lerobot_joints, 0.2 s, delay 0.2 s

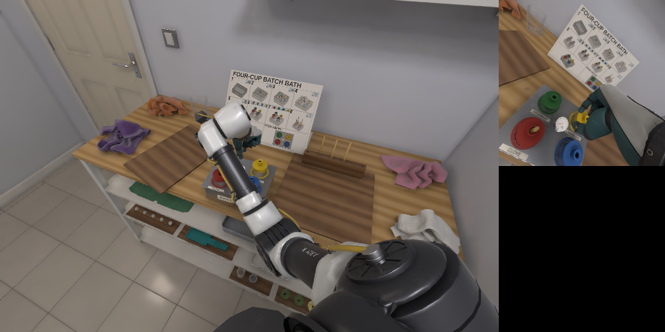R joints 30 11 93 -18 -99 46, 529 -382 191, 2 1 -100, 56 -83 0, 9, tips 15 29 125, 15 64 126, 7 43 74, -10 41 66, -22 40 59. Torso joints 450. Base. Head -37 45. Camera 57 -53 695, 57 -43 -70, -60 -80 0
{"j1.pos": 30.5, "j2.pos": 11.4, "j3.pos": 93.4, "j4.pos": -18.2, "j5.pos": -98.7, "j6.pos": 45.5, "grip.pos": 10, "thumb_x.pos": 14.8, "thumb_y.pos": 29.2, "thumb_z.pos": 124.6, "index_x.pos": 15.3, "index_y.pos": 63.9, "index_z.pos": 125.5, "middle_x.pos": 6.7, "middle_y.pos": 43.1, "middle_z.pos": 73.6, "ring_x.pos": -10.1, "ring_y.pos": 40.7, "ring_z.pos": 65.5, "little_x.pos": -21.7, "little_y.pos": 39.9, "little_z.pos": 58.7, "t1.pos": 449.5, "forward.pos": 0.0, "left.pos": 0.0, "turn_left.pos": 0.0, "pan.pos": -37.1, "tilt.pos": 44.6}

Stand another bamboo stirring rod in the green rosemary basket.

{"j1.pos": 27.0, "j2.pos": 28.1, "j3.pos": 92.8, "j4.pos": -3.3, "j5.pos": -97.2, "j6.pos": 50.7, "grip.pos": 10, "thumb_x.pos": 14.9, "thumb_y.pos": 29.1, "thumb_z.pos": 124.8, "index_x.pos": 15.4, "index_y.pos": 64.4, "index_z.pos": 125.6, "middle_x.pos": 6.6, "middle_y.pos": 43.1, "middle_z.pos": 73.2, "ring_x.pos": -10.2, "ring_y.pos": 40.8, "ring_z.pos": 65.4, "little_x.pos": -21.5, "little_y.pos": 38.7, "little_z.pos": 59.9, "t1.pos": 449.5, "forward.pos": 0.1, "left.pos": 0.0, "turn_left.pos": 0.0, "pan.pos": -37.1, "tilt.pos": 44.6}
